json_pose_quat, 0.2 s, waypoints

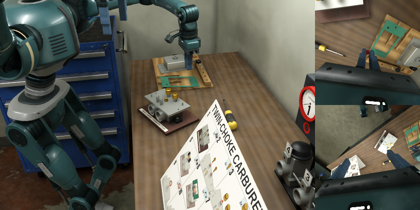R 389 -147 411, 0 0 -100, 0 100 0, 110. L 532 186 133, 0 1 -100, -50 87 1, 11. Base. Camera 738 -925 674, -25 80 -54, 96 26 -5
{"right": {"position": [0.389, -0.147, 0.411], "rotation": [0.000, 0.000, -1.000, 0.000], "gripper": 0.110}, "left": {"position": [0.532, 0.186, 0.133], "rotation": [0.000, 0.258, -0.966, -0.007], "gripper": 0.011}, "base": [0.000, 0.000, 0.000]}

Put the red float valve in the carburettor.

{"right": {"position": [0.390, -0.148, 0.411]}, "left": {"position": [0.517, 0.133, 0.142], "rotation": [0.000, 0.308, -0.951, -0.007], "gripper": 0.008}}
